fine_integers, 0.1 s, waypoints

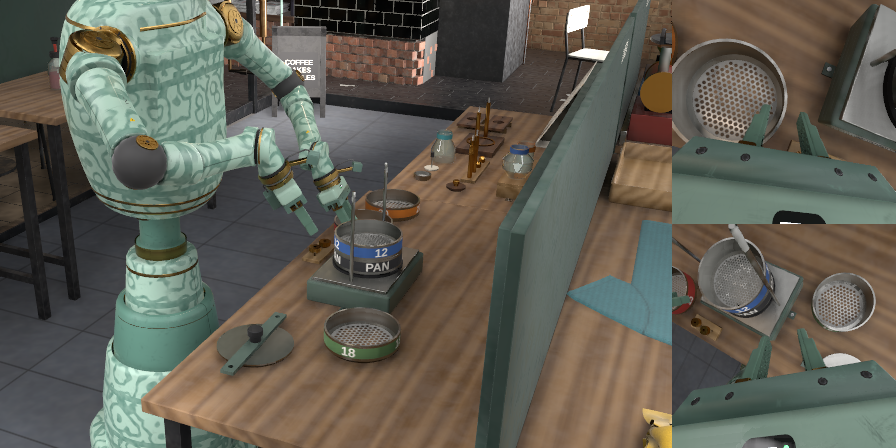R 434 -77 216, 38 33 -86, 63 -77 -2, 38. L 388 299 59, 49 8 -87, 17 -99 0, 39. Base. Camera 1080 -1500 888, -35 85 -39, 92 39 2
43405,-7702,21614,-26939,-9508,-7185,3752,38831,29923,5866,-29829,-2489,-8017,3851,0,0,0

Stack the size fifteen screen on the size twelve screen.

43456,-7767,21678,-26838,-9603,-7276,3752,39660,30158,4231,-29844,-2472,-7860,3851,-15,61,2
